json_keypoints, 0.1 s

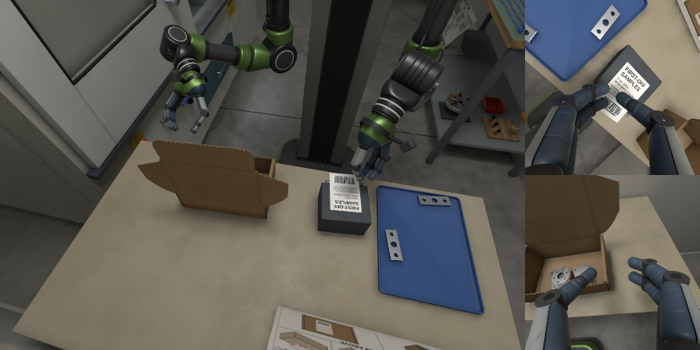R 454 -396 956, 82 0 -57, 0 -100 0, 44, tips 0 -31 145, 12 30 147, -12 30 147. L 500 97 941, 30 4 -95, 68 -71 19, 9, tips 0 14 145, 12 -12 146, -12 -12 147. Base. Camera 916 -29 1472, -55 -18 -82, -25 97 -4
{"right": {"points": [355.8, -395.5, 1024.9, 454.1, -363.9, 956.0, 453.9, -427.7, 956.0], "thumb": [0.0, -31.0, 145.4], "index": [11.5, 29.7, 146.8], "middle": [-11.5, 30.0, 146.5]}, "left": {"points": [464.5, 92.4, 1055.1, 510.2, 86.5, 943.4, 490.7, 106.8, 938.0], "thumb": [0.0, 13.5, 145.1], "index": [11.5, -12.4, 146.4], "middle": [-11.5, -12.2, 146.6]}, "base": [0.0, 0.0, 0.000]}

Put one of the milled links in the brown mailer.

{"right": {"points": [355.7, -394.9, 1025.1, 454.1, -363.1, 956.2, 453.9, -427.3, 956.2], "thumb": [0.0, -31.0, 144.9], "index": [11.5, 30.1, 146.9], "middle": [-11.5, 30.0, 147.1]}, "left": {"points": [464.7, 92.8, 1054.4, 509.5, 87.9, 942.4, 491.7, 106.4, 937.6], "thumb": [0.0, 12.5, 145.1], "index": [11.5, -11.4, 146.4], "middle": [-11.5, -11.1, 146.6]}, "base": [-0.1, -0.2, 0.000]}
